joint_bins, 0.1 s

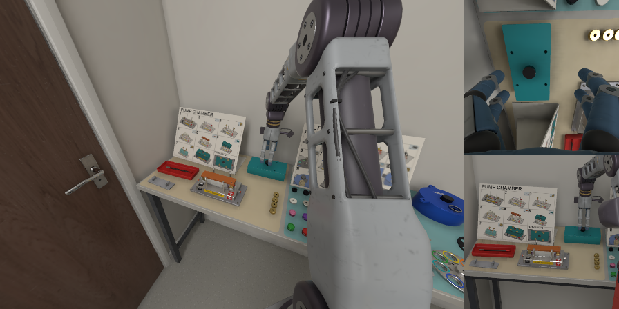R joints 20 34 90 0 56 -160, 848 -206 129, 0 0 -100, -77 64 0, 112, tips 18 -64 147, 18 64 147, -18 63 147, -18 -64 147. Torso joints 410. Base. Head -18 33. Camera 297 162 541, 80 -26 -54, -31 -95 0

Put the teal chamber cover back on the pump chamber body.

129 132 124 128 128 127 226 128 128 128 128 128 128 128 128 128 128 128 128 128 128 128 128 128 128
